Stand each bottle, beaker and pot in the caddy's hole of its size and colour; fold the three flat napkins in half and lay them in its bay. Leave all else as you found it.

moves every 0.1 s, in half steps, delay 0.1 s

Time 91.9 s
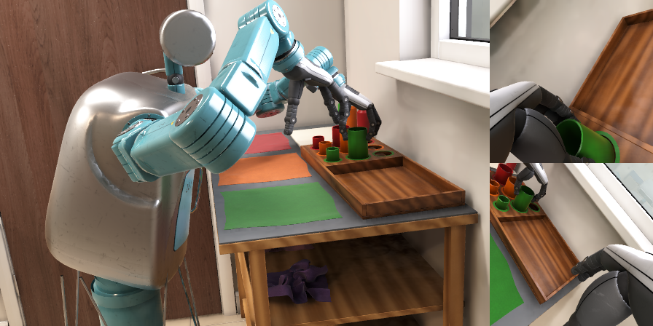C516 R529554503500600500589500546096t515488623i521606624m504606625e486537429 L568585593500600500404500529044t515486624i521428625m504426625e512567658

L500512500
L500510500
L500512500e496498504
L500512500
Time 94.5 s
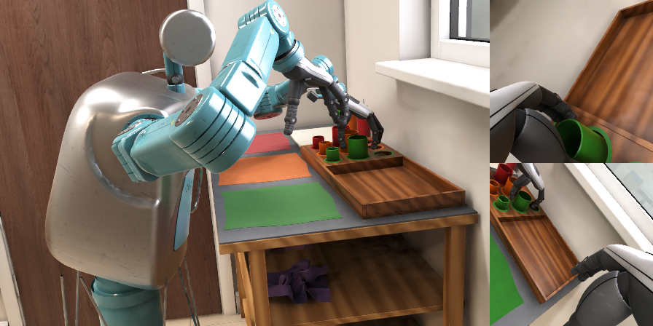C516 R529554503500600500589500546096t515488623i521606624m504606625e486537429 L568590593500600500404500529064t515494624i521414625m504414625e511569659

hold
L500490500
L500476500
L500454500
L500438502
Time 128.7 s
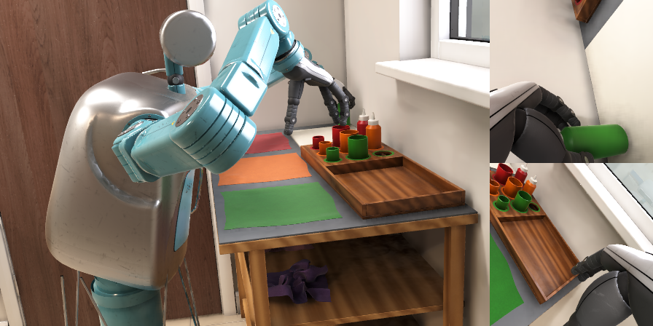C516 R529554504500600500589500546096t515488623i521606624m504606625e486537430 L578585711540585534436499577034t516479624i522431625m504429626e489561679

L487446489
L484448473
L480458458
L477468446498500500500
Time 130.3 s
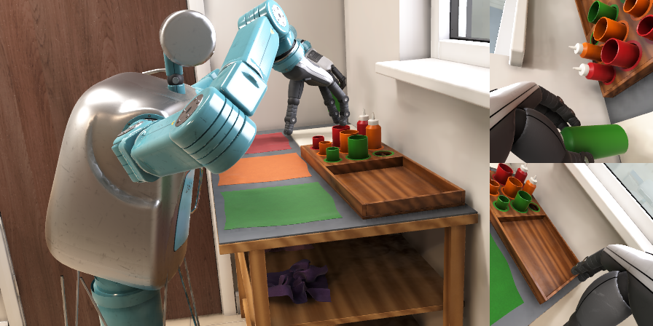C516 R529554504500600500589500546096t515488623i521606624m504606625e486537430 L563563664542585532439500579034t516479624i522431625m504429626e472557685

L494498430500508500500
L494496430500508500500
L494498428500508500500
L494498428500508500500
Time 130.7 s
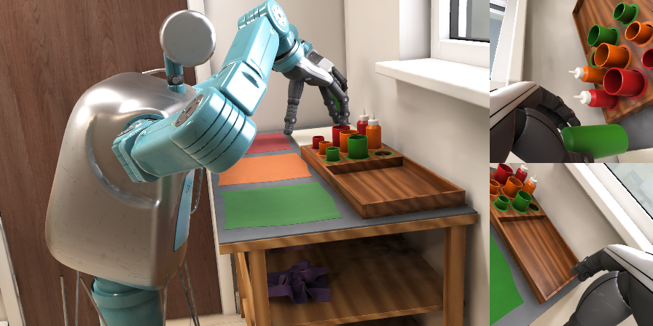C516 R529554504500600500589500546096t515488623i521606624m504606625e486537430 L562563649544585530443500582034t516479624i522431625m504429626e476558684

L494498428498508500500
L498498428498506500500
L500498430500504500500
L504498429500504500500
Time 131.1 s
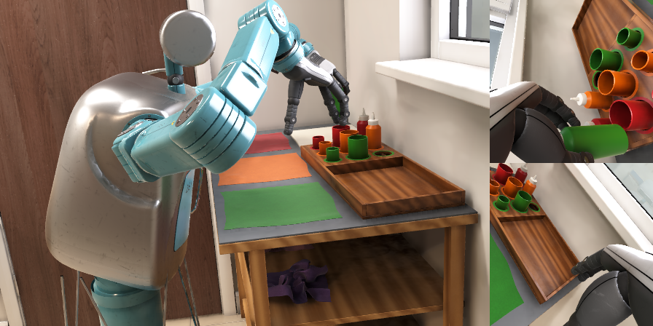C516 R529554504500600500589500546096t515488623i521606624m504606625e486537430 L562563634545585528447500585034t516479624i522431625m504429626e485559681

L508498427
L508500427
L510498429
L514498430e551494463
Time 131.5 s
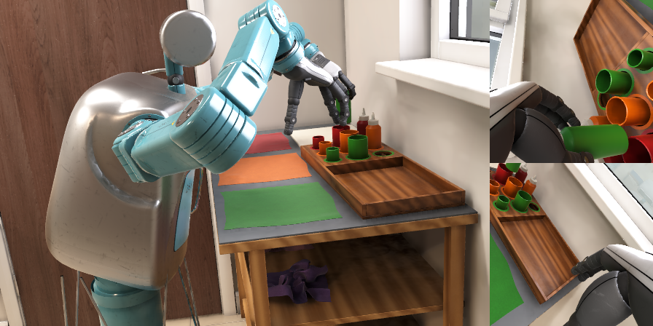C516 R529554504500600500589500546096t515488623i521606624m504606625e486537430 L563563618545585528448500585034t516479624i522431625m504429626e496560674

L518500432
L524500434
L528500435
L535500441
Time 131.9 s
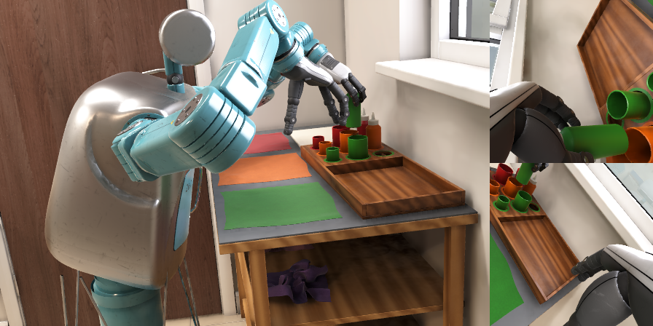C516 R529554504500600500589500546096t515488623i521606624m504606625e486537429 L568563604545585528448500585034t516479624i522431625m504429626e507559665

L542500450
L551502467
L559508483
L550522494
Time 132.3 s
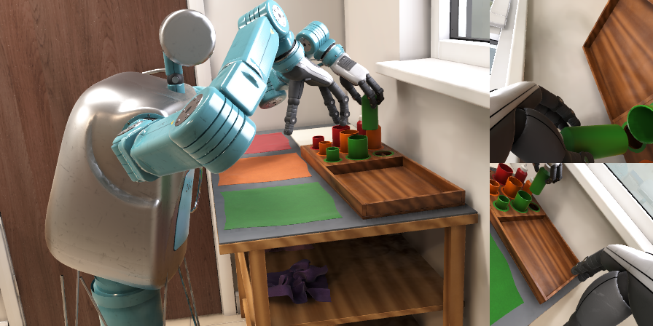C516 R529554503500600500589500546096t515488623i521606624m504606625e486537429 L579564596545585527448500585034t516479624i522431625m504429626e515559656

L536536497
L520550498
L508558499
L500548500
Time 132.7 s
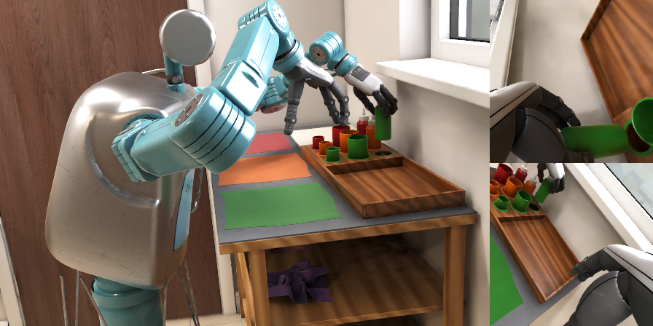C516 R529554504500600500589500546096t515488623i521606624m504606625e485537429 L584575596545585528448500585034t516479624i522431625m504429626e515564655

L498530500
L498512500
hold
L500500500
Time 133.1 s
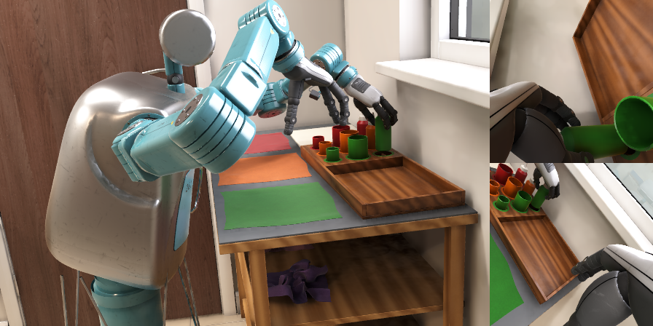C516 R529554503500600500589500546096t515488623i521606624m504606625e485537429 L584578596545585527448500585034t516479624i522431625m504429626e514566656

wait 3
L500500500
L498504500
L498508500
L498510500
hold
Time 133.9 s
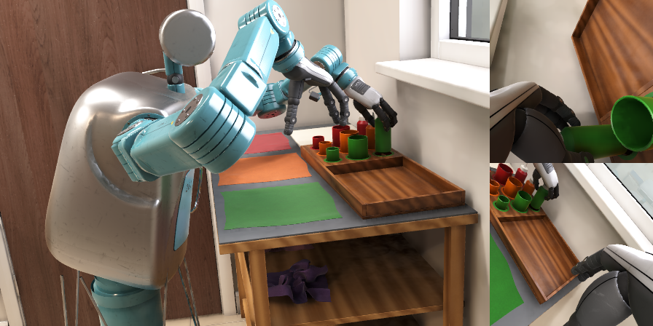C516 R529554503500600500589500546096t515488623i521606624m504606625e485537429 L584580596545585527448500585034t516479624i522431625m504429626e513567656

L500504500
L500504498
L500506500
L498506500
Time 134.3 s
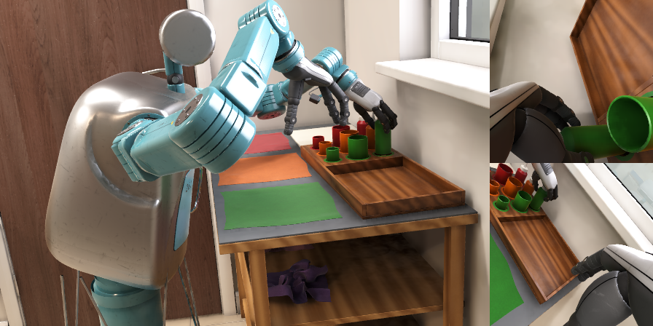C516 R529554503500600500589500546096t515488623i521606624m504606625e485537429 L584581596545585527448500585034t516479624i522431625m504429626e513568657

L498510500
L500512500e498498504
L500512500
L500510500
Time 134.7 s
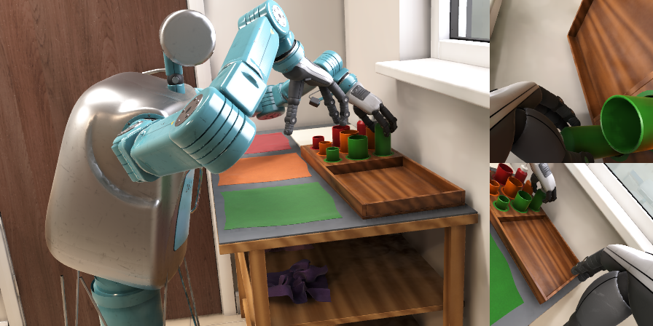C516 R529554503500600500589500546096t515488623i521606624m504606625e486537429 L584583596545585527448500585034t516479624i522431625m504429626e512568658

L500510500
L500510500
L500510500
L500510500
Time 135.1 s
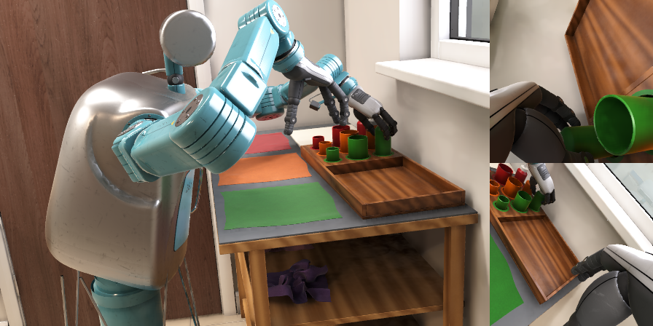C516 R529554503500600500589500546096t515488623i521606624m504606625e486537430 L584585596545585527448500585034t516479624i522431625m504429626e512569658

L500510500
L500510500
L498512500
L498510500
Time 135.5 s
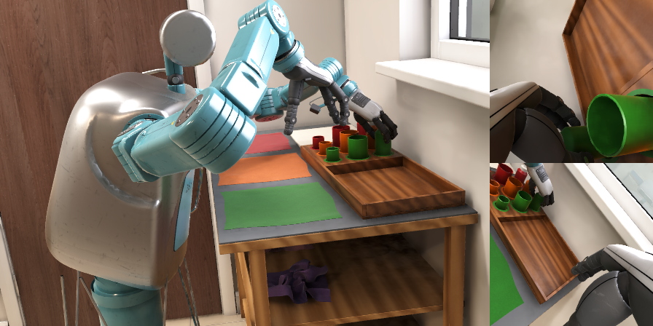C516 R529554503500600500589500546096t515488623i521606624m504606625e486537430 L584587596546585527448501585034t515479624i522431625m504429626e511571658

L500508500502498500500
L500500500500500500500t503481496m500509497
L500498500
hold
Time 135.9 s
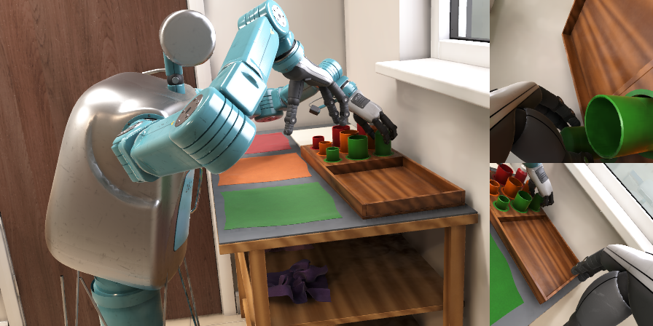C516 R529554504500600500589500546096t515488623i521606624m504606625e486537429 L584587596546585527448501585034t516479624i522431625m504429625e511571658

hold
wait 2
L500502500t501489498i499506499m500505499
L500502500502498500500t500499500i500501500m500501500
Lt500501500i500499500m500499500
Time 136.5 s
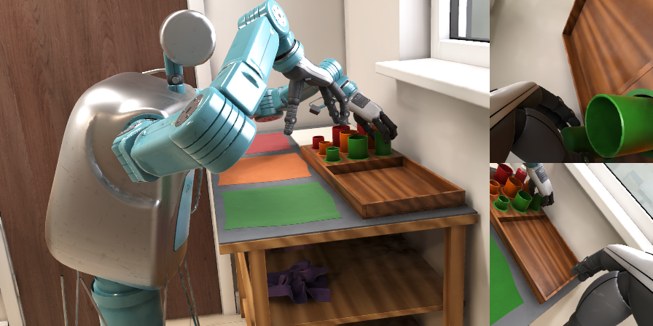C516 R529554503500600500589500546096t515488623i521606624m504606625e486537429 L584587596546584528448500585035t516480624i521430625m504429626e512571658

L500500500500500500500t500501500i500499500m500498500
Lt500502500i500498500m500498500
Lt500502500i500497500m500497500
Lt500507500i500491500m500492500
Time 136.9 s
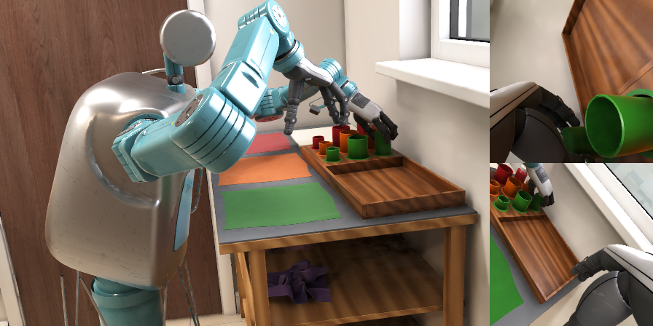C516 R529554503500600500589500546096t515488623i521606624m504606625e486537430 L584587596546584528448500585040t516482624i522428625m504426626e512571658

Li500491500
hold
hold
hold
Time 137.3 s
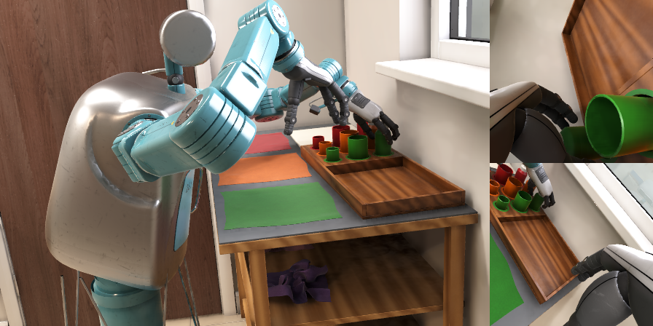C516 R529554503500600500589500546096t515488623i521606624m504606625e486537430 L584587596546584528448500585054t516488624i522419625m504419626e512571658

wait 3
L496492498
L492480495
L485458489i499500500
L479442486
L475434484
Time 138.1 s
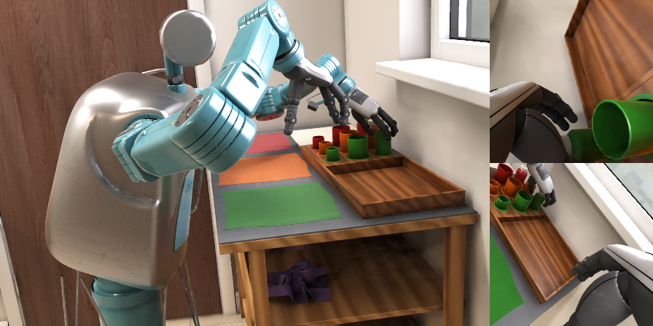C516 R529554503500600500589500546096t515488623i521606624m504606625e486537430 L581580594546584528448500585054t516488624i521419625m504419626e513567657

L475436484
L481450488
L487470493
L494488497
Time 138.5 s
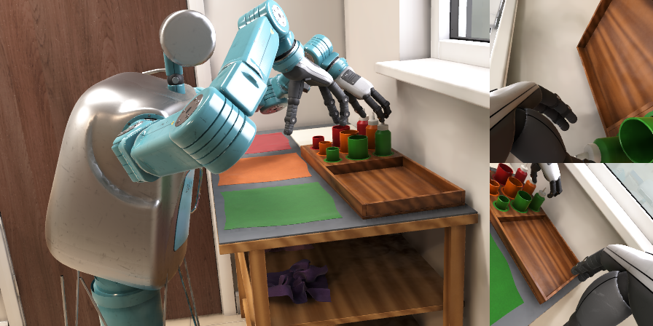C516 R529554503500600500589500546096t515488623i521606624m504606625e486537430 L577570592546584528448500585055t516488624i521419625m504419626e515562655

L498496498
hold
hold
B497498502
B487493506
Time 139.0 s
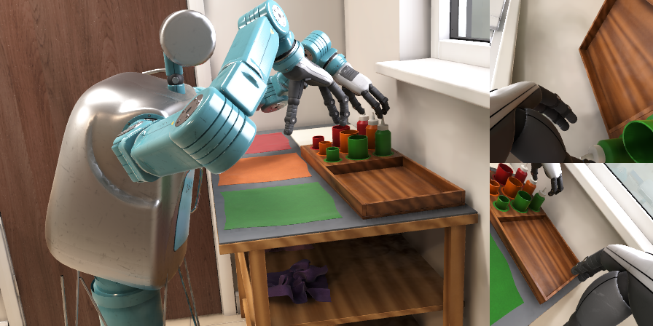C516 R529554504500600500588500547096t515488623i521606624m504606625e485537429 L576569592545585528447500585055t516488624i521419625m504419626e515562655

B473487511
B461480517
B454476520
B452474522
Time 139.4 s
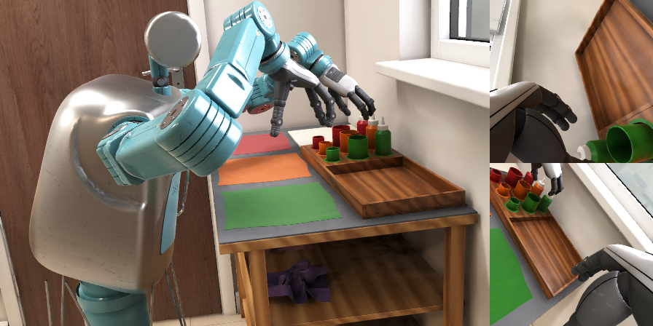C516 R515554502500600500586500551096t515488623i521606624m504606625e475537426 L558569592544584530444500583055t516488624i521419625m504419626e494562652

B454476521
B460479518
B470485513
B484492507
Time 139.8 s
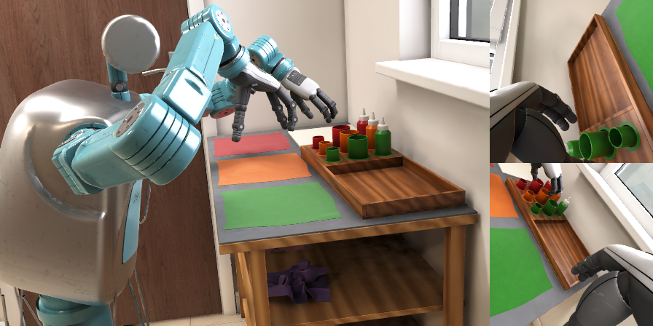C516 R499554498500600500583500556096t515488623i521606624m504606625e464537421 L537568591543584533439500579055t516488624i521419625m504419626e470562648

hold
hold
hold
hold
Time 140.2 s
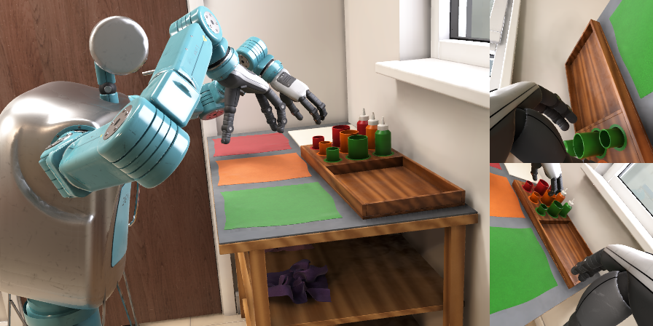C516 R499554499500600500583500556096t515488623i521606624m504606625e464537420 L536569591542585533439500579055t516488624i521419625m504419626e469562647

hold
hold
hold
Le493482509
Le487460515
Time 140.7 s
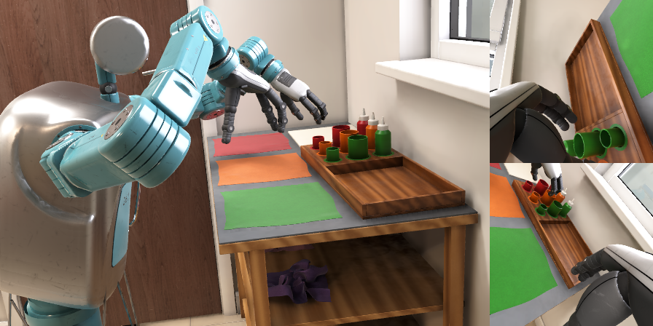C516 R499554499500600500583500556096t515488623i521606624m504606625e464537420 L536569591542584533439500579055t516488624i521419625m504419626e468560648

Le483448518
Le481450518
Le483454514
Le483452510
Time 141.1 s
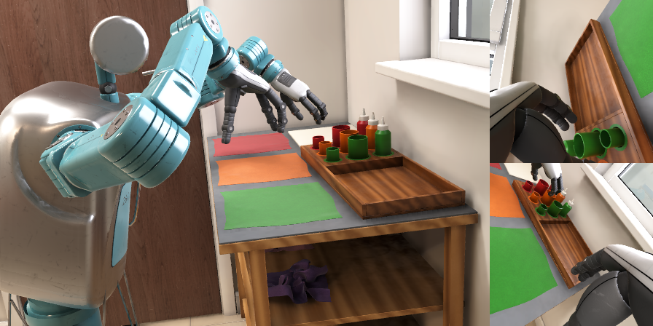C516 R499554499500600500583500556096t515488623i521606624m504606625e464537420 L536569591542584533439500579055t516488624i521419625m504419626e465550651

Le483452508
Le482454506
hold
hold
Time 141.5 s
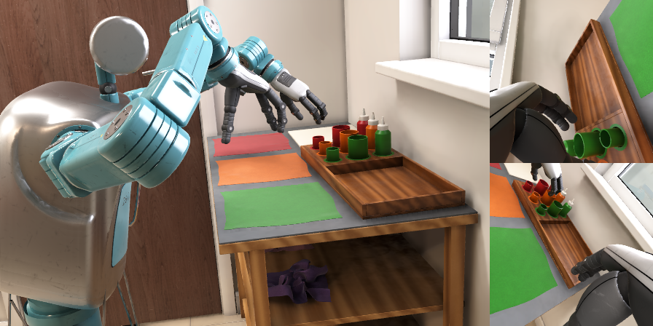C516 R499554499500600500583500556096t515488623i521606624m504606625e464537420 L536569591542584533439500579055t516488624i521419625m504419626e462541652

hold
hold
hold
R502504502500502500500t500504501i500497501m500496500 L498502498498496500500t499496500i500504500m500504499
R505510506500504500500t500509501i500491501m500491500 L493506495496492502500t500496500i500502500m500502499
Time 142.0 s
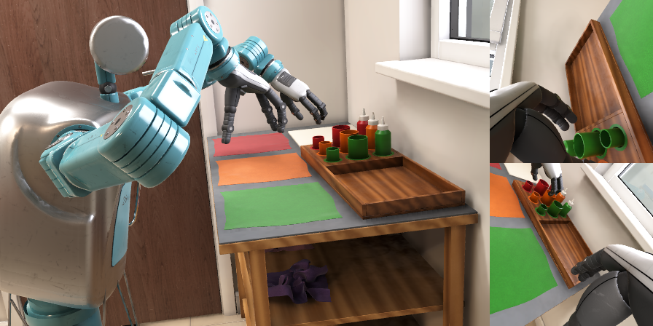C516 R499554499500600500583500555096t515489623i521605624m504606625e464537420 L536569591542585533438501578053t516488624i521420625m504419626e462542652

R507522511500510500500t500510501i500489501m500488500 L487510487492486505500t500490499i500506500m500504499
R509532515500514500500t500513500i500488500m500488500 L480514484488480505500t500499500i501500500m501500500
R512536517500514500500t500512500i500489500m500488500 L478518482486476505500t500493499i500505500m500503500
R512536517500514500500t500512500i500489500m500488500 L478518482487474507500t500502500i500499500m500500501
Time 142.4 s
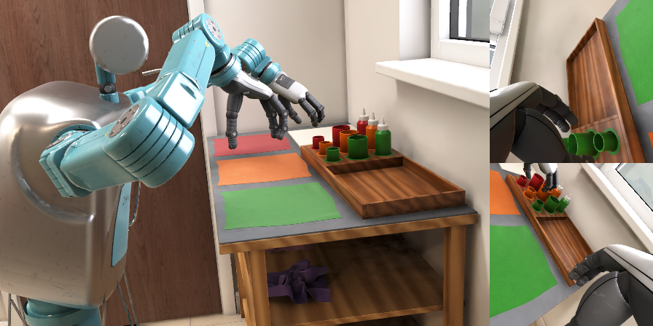C516 R501559501500600500587500549075t515502624i521592626m504592625e466537422 L533571588536588532429503571045t515482624i521423625m504422625e463542651

R512538517500516500500t500512500i500489500m500488500 L478518480485474507500
R512538519500516500500t500505500i500495500m500495500 L478518480484474505500i500498500
R512538519500516500500t500504500i500495500m500495500 L476520482484474505500e509498489
R512536519500516498500t500503500i500497500m500497500 L476520482487474507500e509496489
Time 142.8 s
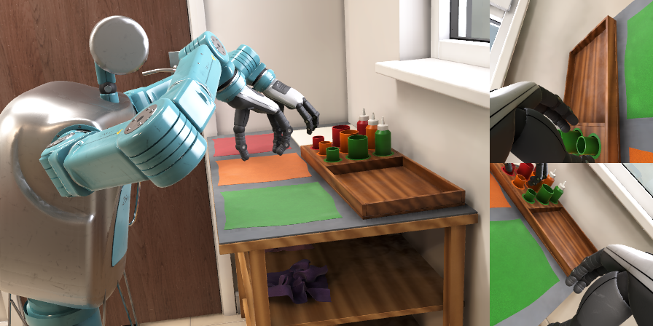C516 R503567505499600500592500539052t515513624i521581626m504581625e471539426 L528575584526593527417507555045t515483624i521423625m504422626e465542650

R514536517500516498500t500501500i500498500m500499500 L478518482487474507500e511496487
R512536519500516500500t501512499i500492499m500496499 L478518482485474507500e513502485
R512538519500516500500t500501500i500498500m500499500 L478518482485474507500
R514538519500516500500t500509499i500494499m500496499 L476518482485474507500
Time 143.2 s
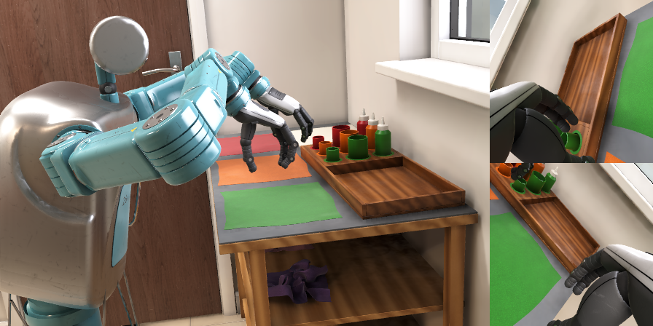C516 R506575509500600500596500527041t516519624i521575625m504577625e475540430 L523580580516596521408507537046t515483624i521423625m504422626e467543647

R512538517500516500500t499496500i500503500m500501500 L476520482487474507500
R512538517500516500500 L476520482486474505500
R512538517500514500500e520508524 L476518482486474505500
R511538515500512498500e516504523 L476518482485476507500
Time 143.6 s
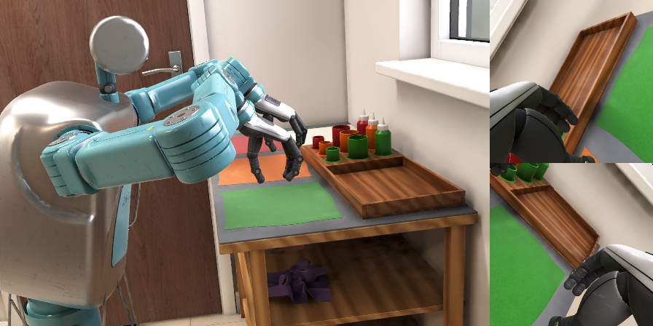C516 R509584513499600500599501515044t515517624i521576625m504577625e480542436 L516584575508599512401506516046t515483624i521423625m504422626e470544644

R509538513500510498500e516510519 L476520482485476507500
R507538511500510500500 L478522482487476507500
R505542508 L478530482488478505500
R504542504500504500500 L478538482490482505500
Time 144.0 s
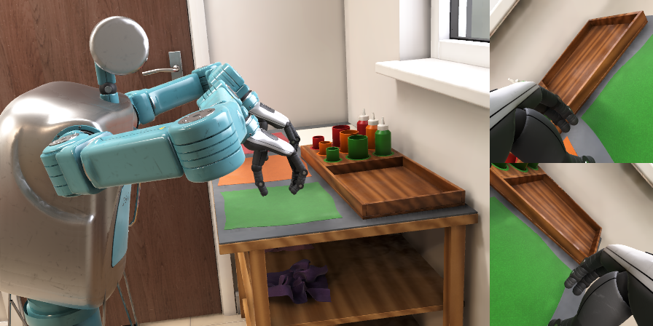C516 R510591515500600500600500508045t515517624i521577625m504577625e483545440 L512588572502600504400502500046t515483624i521423625m504422626e473547642

R500542502 L478550482494490503500e511518487
R500540502 L482558483498496502500
R500530500 L487546487
R500518500 L491530493
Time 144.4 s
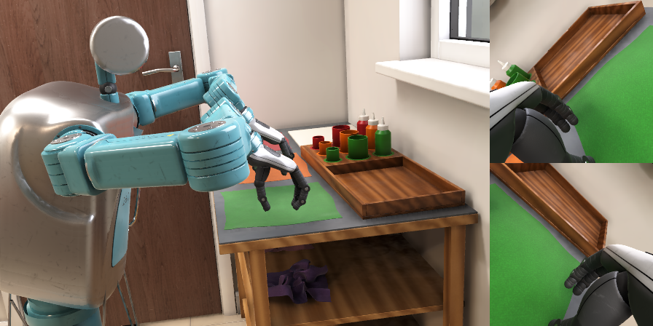C516 R511601516500600500600500507045t515517624i521577625m504577625e484550440 L508600568500600500400500493046t515483624i521423625m504422626e475551639

R500508500 L496514496
R500502500
hold
hold
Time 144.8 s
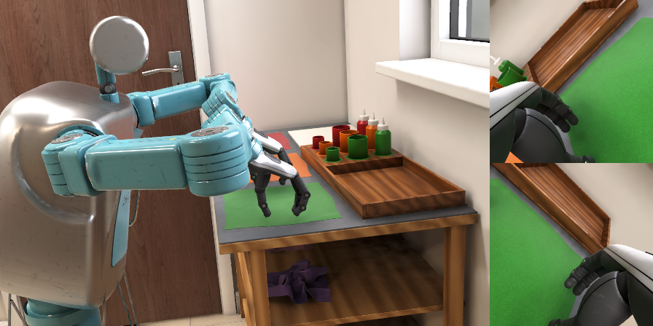C516 R511602516500600500600500507045t515517624i521577625m504577625e484550440 L507602567500600500400500493046t515483624i521423625m504422626e475553639

hold
hold
L502500500
hold
L502500500
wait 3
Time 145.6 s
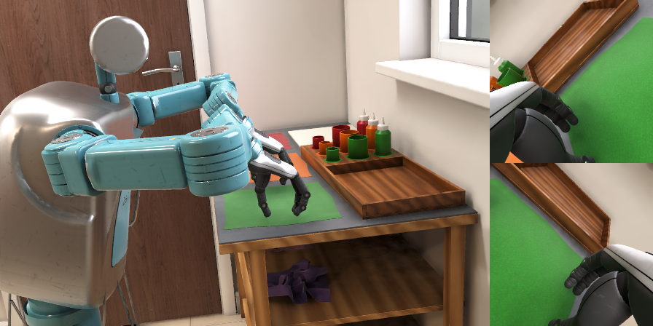C516 R511602516500600500600500507045t515517624i521577625m504577625e484550440 L507602567500600500400500493046t515483624i521423625m504422626e475553639

hold
R500504500 L500504500
R500508500 L500508500500500498500
R500510500502500498500 L498510500
R498510500 L498510500
R498510500 L500510500
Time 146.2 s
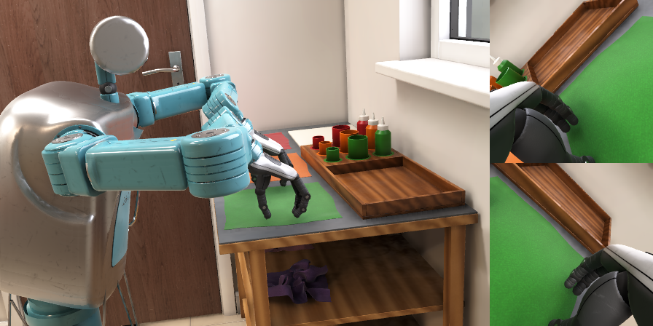C516 R511603516501600500600499507045t515517624i521577625m504577625e484552440 L507603567501600500400501493046t515483624i521423625m504422626e475554639

R500510500 L500508500
L500506500500500498500
hold
hold
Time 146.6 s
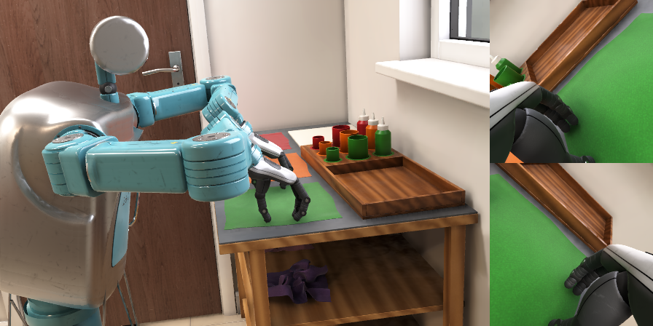C516 R511605516501600501600499507045t515517624i521577625m504577625e484552440 L507605567502600500400502493046t515483624i521423625m504422626e475555639

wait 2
R500502500 Lm500500499
R500504500 L500504500
R500506500 Lt499501501
R500508500 L500506500
hold
R500508500
hold
Rt501500501 Lm500500501
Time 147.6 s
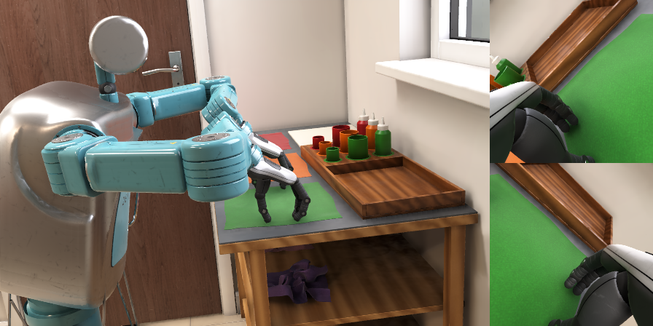C516 R511605516501600501600499507045t514517624i521577625m504577625e485553440 L507604567501600500400501493045t515483625i521423625m504422625e475555639

R500506500 Lt500502500
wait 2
Rt502499500 Lt500502500
L500506500500500500500
L500506500500500502500
R500508500500500502500 L500506500500500504500t500502500
L500508500
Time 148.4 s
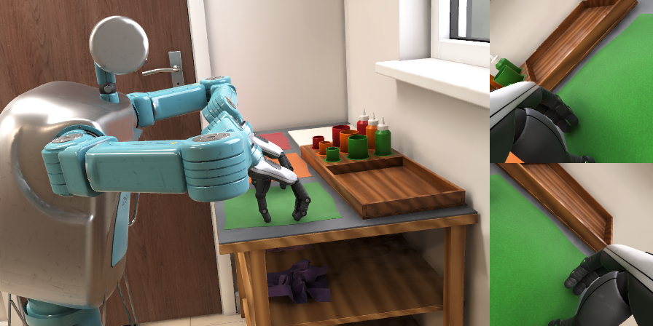C516 R511605516500600501600500507045t515516624i521577625m504577625e485552440 L507605567500600500400500493046t515484624i521423625m504422625e475555639

R500506500500502502500 Lt500502500
R500508500 Lt501500500
Rm500500501 Lt500499500
Rt502500500
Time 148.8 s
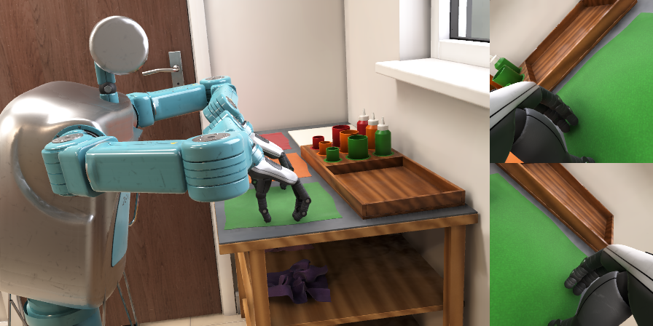C516 R511605516500600501600500507046t515516624i521577625m504577625e485553440 L507605567500600500400500493046t515484624i521423625m504422625e475555639

Ri500501500
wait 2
Rt501503500i500498500m500498500 Lt500498500i500502500m500502500
Rt501509499i500495500 Lt501491499i500505500m500503500
Rt502519497i500489499m500494499 Lt501482497i500511498m500506499
Rt503530492i499483496m500490497 Lt502470493i500518496m500510498
Rt503530490i499481495m500487497 Lt503470490i499521494m500513497
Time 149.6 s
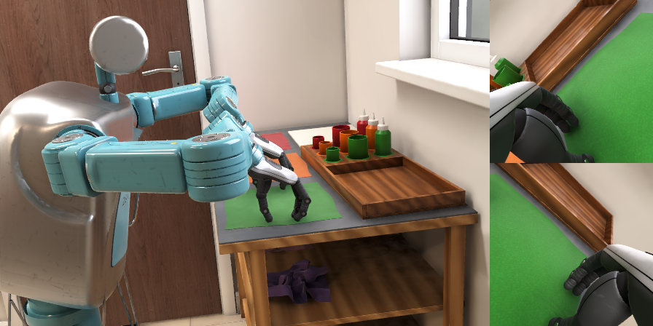C516 R511605516500600501600500507030t516527623i521570625m504576625e485553440 L508605567500600500400500493030t516472623i521430624m504424625e475555639

Rt501520493i500486496m500487498 L496506500t502480493i499515496m500513497
R500500500500500500500t500504500i500495500m500493500 L500500500500500500500t498520506i500489504m500499502
Rt500503500i500495499m500495500 Lm500494503
Rt500505499i500493498m500495500 Li501487503m500492504
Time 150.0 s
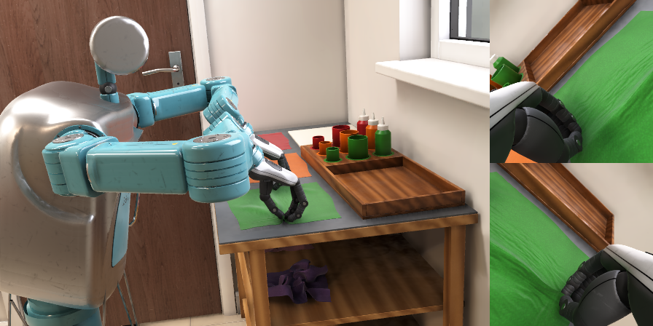C516 R511605516500600501600500507001t518545618i521559623m504562622e485553440 L507605567500600500400500493011t516462621i520438623m504434624e475555639

Rt500506499i500492498m500495500 Li501491501m500494502
Rt500507498i500491498m500496500 Lt500506501i501494501m500495502
Rt499506499 Li501496501
Rt499501501i500493499m500499501 Lt500505500
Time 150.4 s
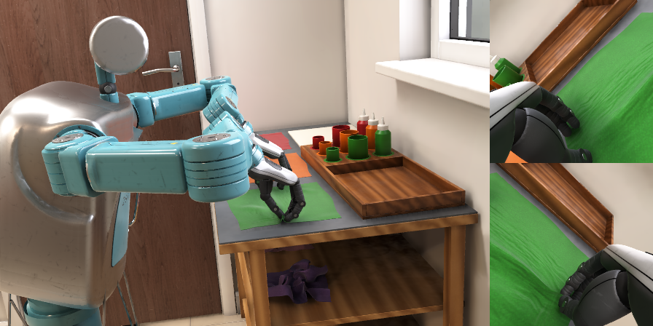C516 R511605516500600501600500507000t518545619i521558624m504557623e485553440 L507605567500600500400500493032t515476624i521428625m504430625e475555639

Rt498498502i500496499m500500501
Rt498497502 Li500499500m500495501
Rt498496502i499497500m500501501 Lt500501500
Rt499495502i499499500 Lt500499500
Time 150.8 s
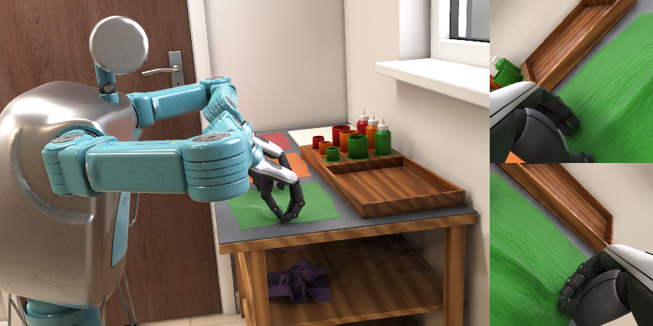C516 R511605516500600501600500507000t516542622i521557624m504557624e485553440 L507605567500600500400500493036t515480624i522427626m504429626e475555639

Lt500498500i499500500
Rt499497501
Rt499497501i500501501
Rm500501501 Lt501498500i500501500
Rt499496501 L502506500
Rt500497501 L502508500t501498500
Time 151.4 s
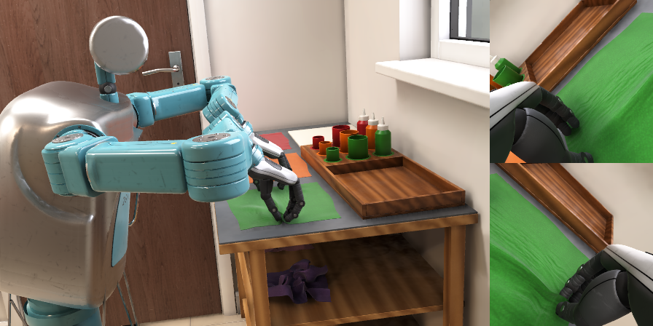C516 R511605516500600501600500507004t515538624i521557625m504558625e485553440 L507605567500600500400500493036t515479625i521428626m504428626e475555638

Lt501497500i500501500m500497501
L502510500i500502500
hold
Lt501495500i500505500m500503500
L502508500t500494500i500506500m500505500
Lt500498500i500507500m500506500
Li500503499m500506499
L500510500m500506499
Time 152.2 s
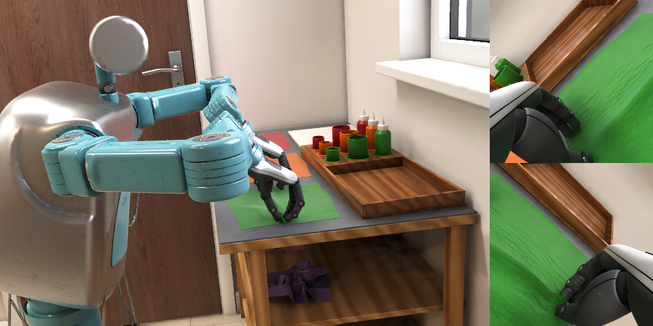C516 R511605516500600501600500507004t515537624i521557625m504558625e485553440 L508604567501600500400501493032t515479625i521430626m504434626e475555639

Lm500505500
Lm500504500
Lm500504500
Lm500505500
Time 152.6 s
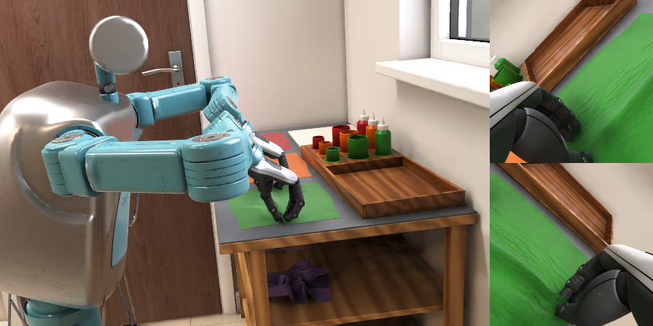C516 R511605516500600501600500507004t515538624i521557625m504558625e485553440 L507605567500600500400500493027t514478625i521432625m504440625e475555638

Lm500505500
Lm500505500
Lm500505500
Lm500505500
